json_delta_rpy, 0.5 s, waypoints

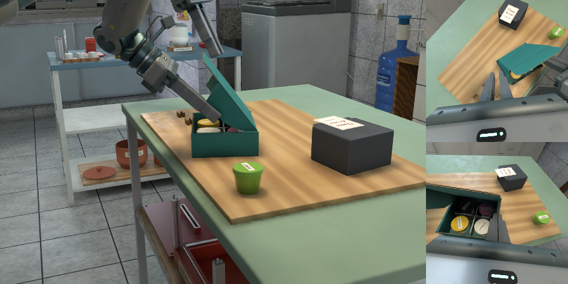R 596 14 106, 72 -14 -68, -18 -98 0, 1. L 644 207 211, 36 -25 -90, -57 -82 0, 13. Base. Camera 403 -947 377, 18 93 -32, 98 -20 -2

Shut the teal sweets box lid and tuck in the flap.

{"right": {"position": {"x": 0.4, "y": -0.1, "z": 0.3}, "rotation": {"roll": -0.2, "pitch": -0.4, "yaw": -0.1}}, "left": {"position": {"x": 14.4, "y": -70.2, "z": 23.0}, "rotation": {"roll": 12.1, "pitch": 17.0, "yaw": -51.4}, "grip": 0.46}}
